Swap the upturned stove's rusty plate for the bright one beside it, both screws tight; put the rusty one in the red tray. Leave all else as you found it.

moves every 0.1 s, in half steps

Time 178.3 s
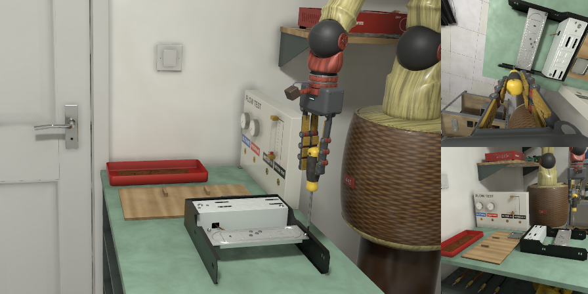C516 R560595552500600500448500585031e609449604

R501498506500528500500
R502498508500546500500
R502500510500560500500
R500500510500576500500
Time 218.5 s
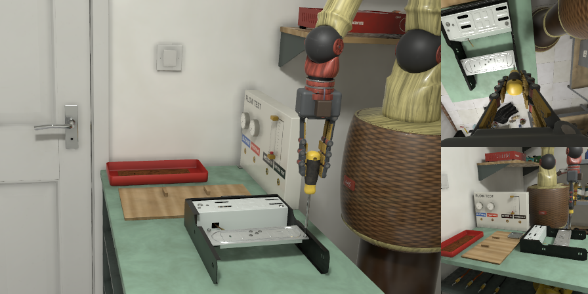C516 R560598555501600500597499525031e606448603

R503494503500380500500
R501496504500380500500
R500498502500390500500
R500508502500430500500
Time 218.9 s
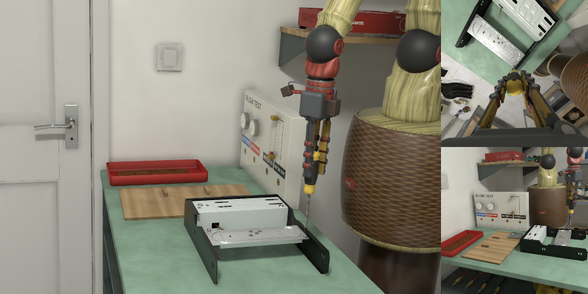C516 R559598555501600501548499588031e606448603

R502516501498478500500
R503514503498526500500
R503504505500560500500
R503506503500576500500
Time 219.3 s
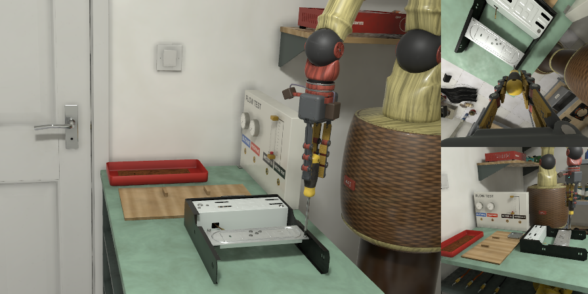C516 R559600555500600500562500579031e605449602

R503506503500578500500
R503506503500576500500
R503506503498576500500
R501506504498576500500
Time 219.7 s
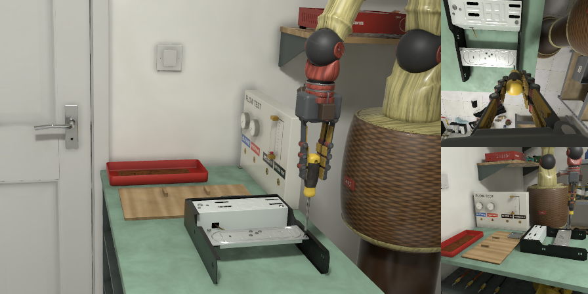C516 R560600555500600500596500529031e605449602

R501506504498576500500
R503506503498576500500
R503506503498576500500
R503504503498576500500
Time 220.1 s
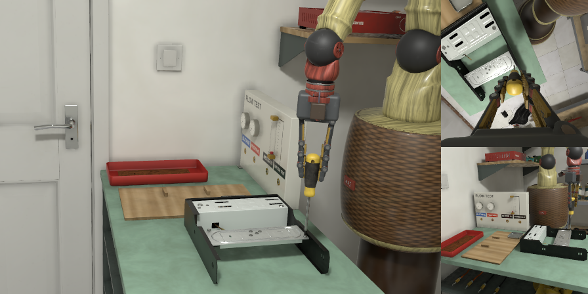C516 R559600555500600500597499478031e605449602

R503504503498576500500
R503504503498578500500
R503504503498578500500
R503504503498578500500
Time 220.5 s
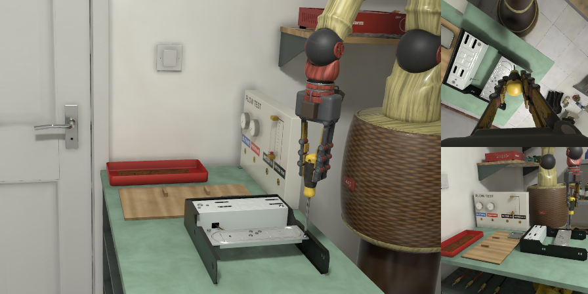C516 R559600555500600499573499432031e605449602

R503504505498574500500
R503504505500562500500
R503504505500546500500
R503504503500532500500
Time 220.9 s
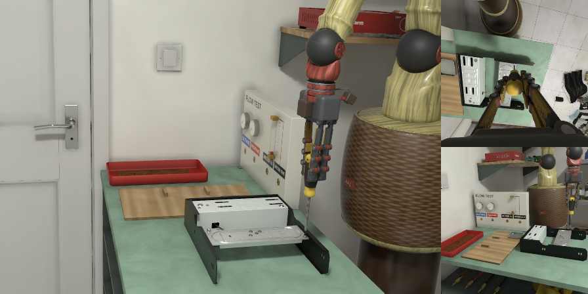C516 R559600555499600499542499409031e606448602

R503504505500522500500
hold
hold
R503504503
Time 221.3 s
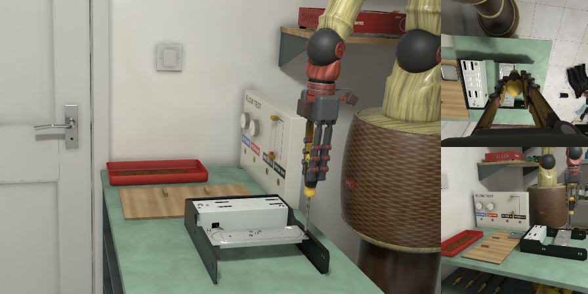C516 R559600555499600499536499407031e606448603

hold
hold
hold
hold
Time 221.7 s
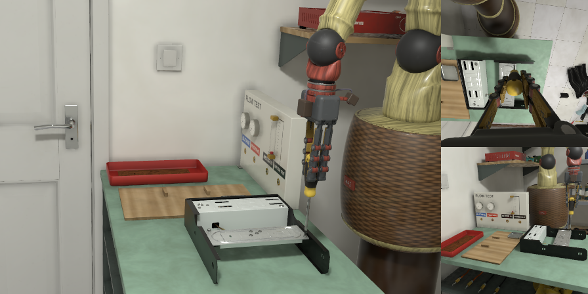C516 R560600555499600499536500407031e606448602

hold
hold
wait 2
R501504504500536500500
R501506504500568500500
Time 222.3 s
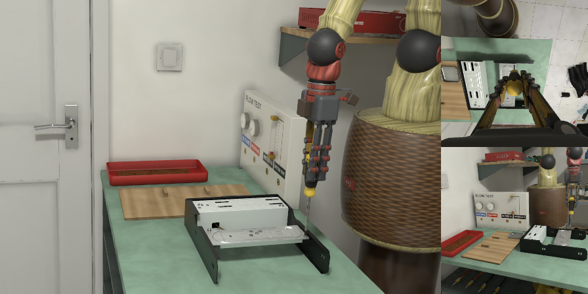C516 R559600555499600499528500404031e606448602

R501506504500568500500
R503504503500550500500
R503504505500532500500
R503504505498522500500
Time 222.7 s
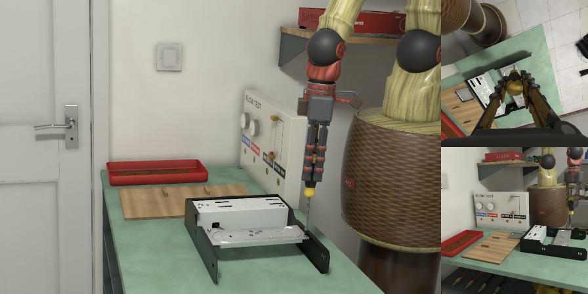C516 R559600555499600500493500400031e606448602

hold
hold
R503504503500502498500
hold
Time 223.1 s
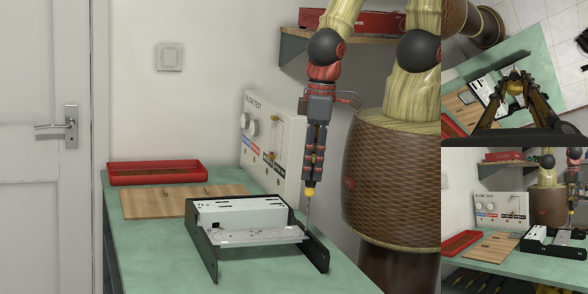C516 R559600556499600499488499401031e606448602

hold
hold
hold
hold
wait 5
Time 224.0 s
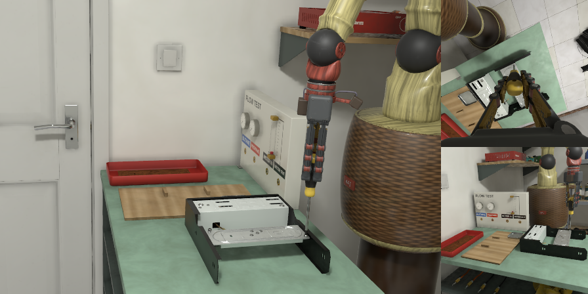C516 R560600556499600499488499401031e606448602

hold
hold
hold
hold
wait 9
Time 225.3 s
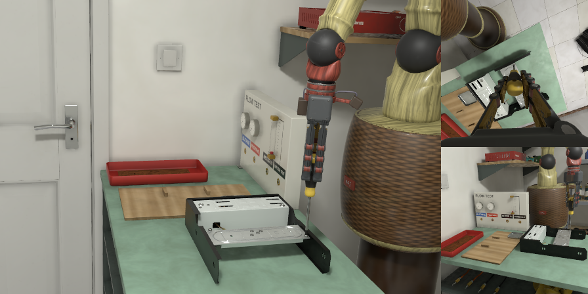C516 R560600556499600499488499401031e606448602

hold
hold
R500504502
hold
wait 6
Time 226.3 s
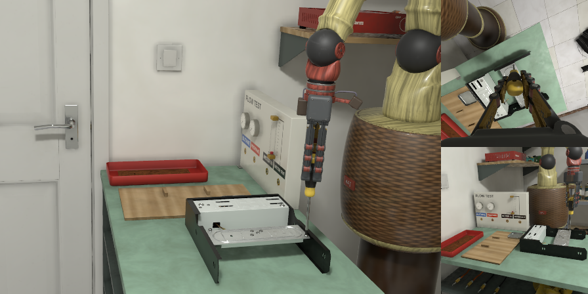C516 R559600556499600500488499401031e605448602

hold
hold
hold
hold
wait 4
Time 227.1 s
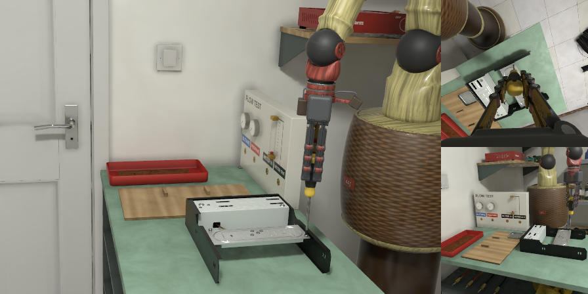C516 R559600556499600500488499401031e605448602

hold
hold
hold
hold
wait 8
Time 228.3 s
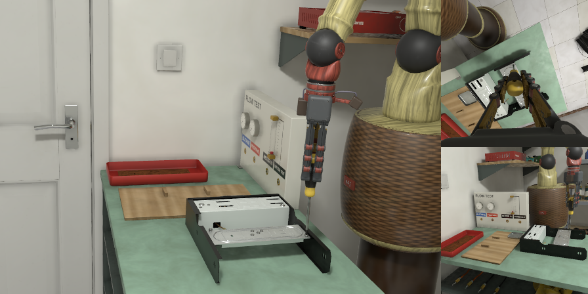C516 R559600556499600500488500401031e605448602

hold
hold
hold
hold
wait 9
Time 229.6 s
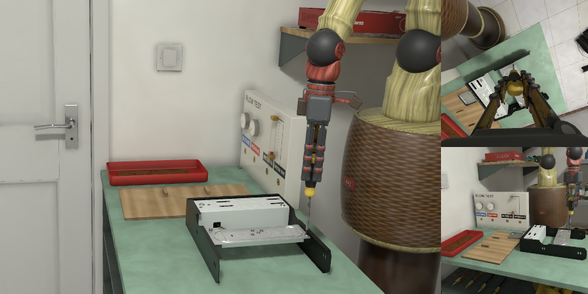C516 R559600556499600500488500401031e605448602

hold
hold
hold
hold
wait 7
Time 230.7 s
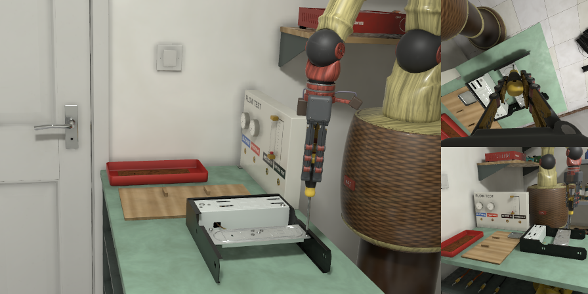C516 R559600556499600500488500401031e605448602

hold
hold
hold
hold
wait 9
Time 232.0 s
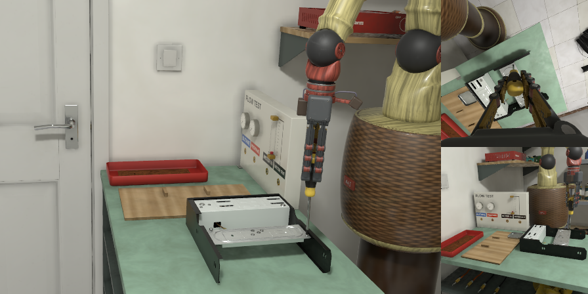C516 R559600556499600500488499401031e605448602

R502502501500492500500
R502500501498486500500
R502500501498484500500
R502496501498486500500
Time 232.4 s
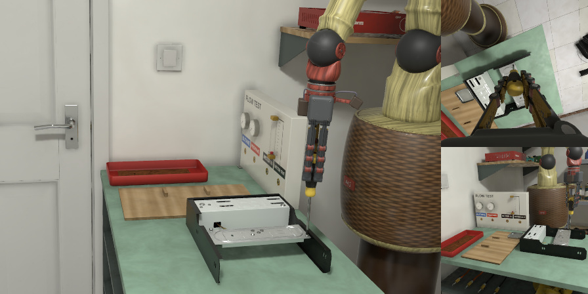C516 R560600555499600499495499400031e606448602

R500480502500490500500
R499464502500490500500
R484462502500472500500
R470474503500446500500
